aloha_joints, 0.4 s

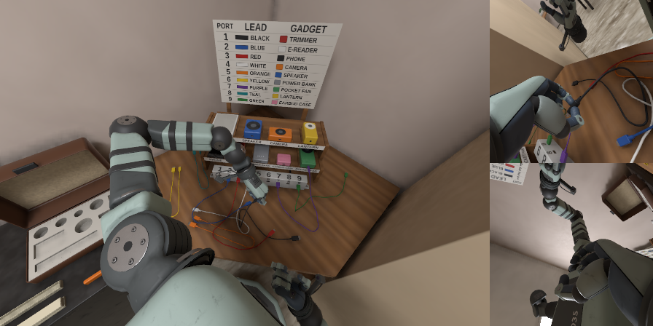R joints -5 29 129 110 23 -65 29, 230 8 1012, 13 1 99, -20 98 1, 14, tips 15 21 91, 14 58 92, 6 36 62, -9 34 55. L joints 105 72 65 121 46 -23 -132, 370 210 909, 8 -6 -99, 8 100 -5, 0, tips 15 -30 90, 15 -47 91, 5 -37 53, -9 -36 47. Torso joints 738. Base. Head 40 49. Camera 112 51 1468, 50 42 -76, 64 -77 0
[1.828, 1.265, 1.133, 2.117, 0.805, -0.405, -2.306, 0.00, 0.015, -0.030, 0.090, 0.015, -0.047, 0.091, 0.005, -0.037, 0.053, -0.009, -0.036, 0.047, -0.093, 0.498, 2.254, 1.928, 0.395, -1.129, 0.502, 0.17, 0.015, 0.021, 0.091, 0.014, 0.058, 0.092, 0.006, 0.036, 0.062, -0.009, 0.034, 0.055, 0.738, 0.000, 0.000, 0.000, 0.699, 0.862]

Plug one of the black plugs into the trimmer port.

[1.931, 1.451, 1.150, 2.039, 0.909, -0.427, -2.136, 0.00, 0.016, -0.037, 0.087, 0.017, -0.040, 0.087, 0.005, -0.037, 0.053, -0.009, -0.036, 0.047, -0.093, 0.498, 2.254, 1.926, 0.395, -1.131, 0.502, 0.17, 0.015, 0.020, 0.091, 0.014, 0.057, 0.092, 0.006, 0.037, 0.062, -0.009, 0.034, 0.054, 0.738, 0.000, 0.000, 0.000, 0.697, 0.862]
